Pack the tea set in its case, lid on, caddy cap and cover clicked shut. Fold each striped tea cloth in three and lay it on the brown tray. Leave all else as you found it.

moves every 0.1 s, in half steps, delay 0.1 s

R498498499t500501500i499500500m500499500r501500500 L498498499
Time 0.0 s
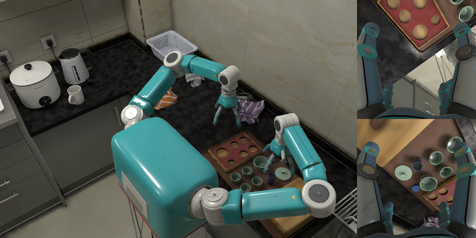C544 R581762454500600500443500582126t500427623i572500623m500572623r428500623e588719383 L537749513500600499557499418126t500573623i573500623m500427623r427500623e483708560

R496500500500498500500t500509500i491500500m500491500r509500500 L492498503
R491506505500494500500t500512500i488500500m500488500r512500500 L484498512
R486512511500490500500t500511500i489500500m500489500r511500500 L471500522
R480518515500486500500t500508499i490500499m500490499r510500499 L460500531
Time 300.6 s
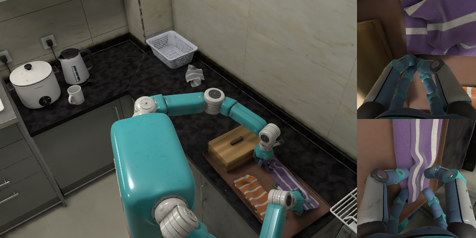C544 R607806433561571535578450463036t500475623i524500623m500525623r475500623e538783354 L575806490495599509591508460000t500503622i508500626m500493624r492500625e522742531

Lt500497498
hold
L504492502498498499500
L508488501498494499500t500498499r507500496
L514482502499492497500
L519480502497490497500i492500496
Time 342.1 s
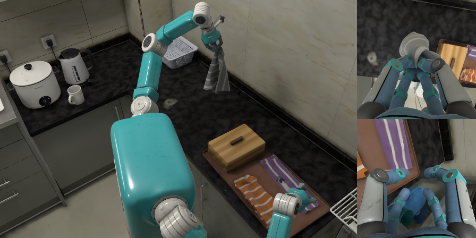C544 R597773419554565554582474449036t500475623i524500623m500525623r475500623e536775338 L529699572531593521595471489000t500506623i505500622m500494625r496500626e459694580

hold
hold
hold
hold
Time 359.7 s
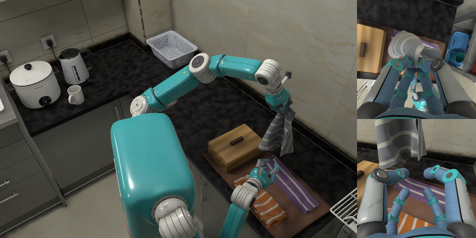C544 R571761447564521574544569443034t500476623i523500623m500523623r476500623e509808377 L583711475539591510592461498000t500506623i505500621m500494625r496500626e511686517

R519494521500504500500e514494519
R518494523
R514494519500502500500
R508496512
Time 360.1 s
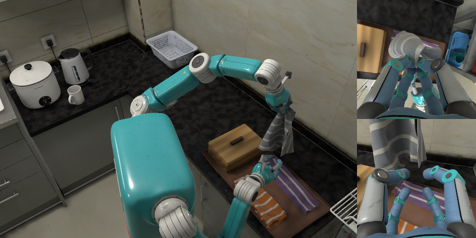C544 R576760452565521573543569442033t500477623i523500623m500523623r476500624e512807381 L583711475539591510592461498000t500506623i505500621m500494625r496500626e511686517

R504496506i501500500
hold
hold
hold
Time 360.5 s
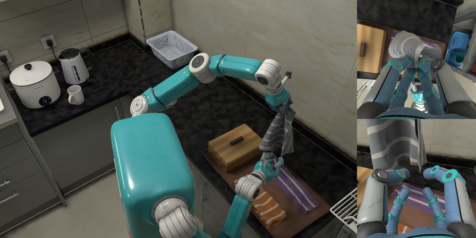C544 R577760454565521573542569442033t500477623i524500623m500523623r476500624e513806382 L583711475539591510592461498000t500506623i505500621m500494625r496500626e511686517

hold
hold
hold
hold
hold
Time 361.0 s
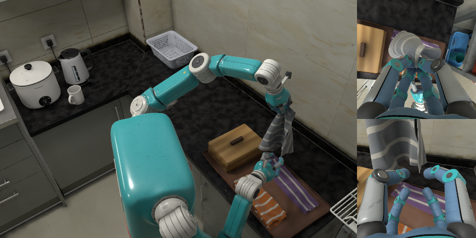C544 R577760454565521573543569442033t500477623i524500623m500523623r476500624e513806382 L583711475539591510592461498000t500505623i505500621m500494625r496500626e511686517

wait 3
R502496505500504500500t500501500i499500500m500499500r501500499
R506496511500508500500
R512494518500512500500r501500500
R515494520500514500500
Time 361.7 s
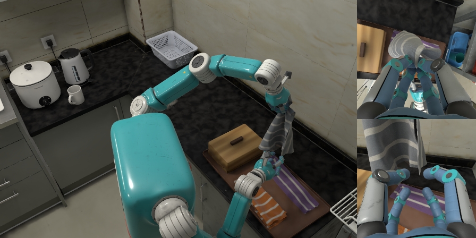C544 R578760455568521570540569440032t500477623i523500623m500523623r477500623e513806385 L583711475539591510592461498000t500506623i505500621m500494625r496500626e511686517

R517494521500512500500
R519494521500510500500
R520496520
R518498519
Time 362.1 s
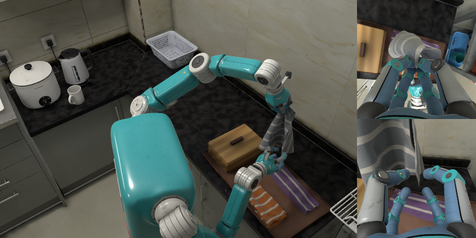C544 R583759460574521564535569437032t500478623i523500623m500522623r477500623e514804392 L583711475539591510592461498000t500506623i505500621m500494625r496500626e511686517

R516496514
R512496512
R509498510
R506498507e508496497
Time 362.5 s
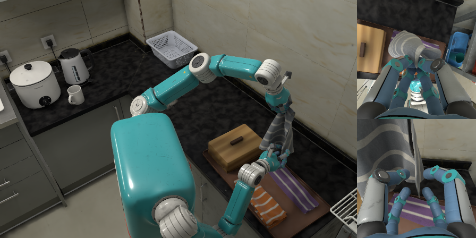C544 R587759463574521564535569437032t500478623i523500623m500522623r477500623e515803395 L583711475539591510592461498000t500506623i505500621m500494625r496500626e511686517

R503496503
hold
hold
hold
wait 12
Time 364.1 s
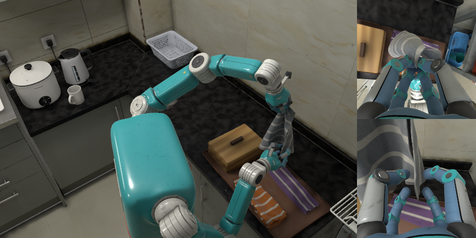C544 R587759464574521564535569437032t500478623i523500623m500522623r477500623e517802394 L583711475539591510592461498000t500506623i505500621m500494625r496500626e511686517

hold
hold
hold
hold
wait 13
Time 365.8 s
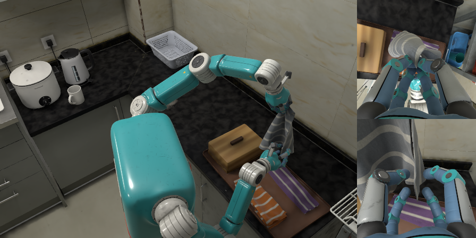C544 R587759464574521564535569437032t500478623i523500623m500522623r477500623e517802394 L583711475540591510592461498000t500506623i505500621m500494625r496500626e511686517

hold
hold
hold
hold
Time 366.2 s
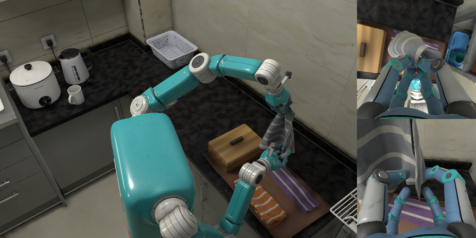C544 R587759464574521564535569437032t500478623i523500623m500522623r477500623e517802394 L583711475539591510592461498000t500506623i505500621m500494625r496500626e511686517

hold
hold
hold
hold
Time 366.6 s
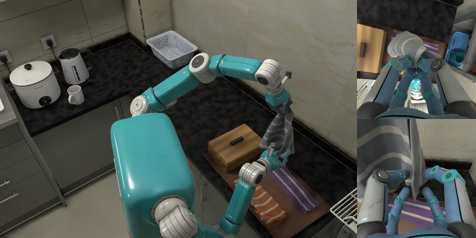C544 R587759464574521564535569437032t500478623i523500623m500522623r477500623e517802394 L583711475539591510592461498000t500506623i505500621m500494625r496500626e511686517

hold
hold
hold
hold
hold
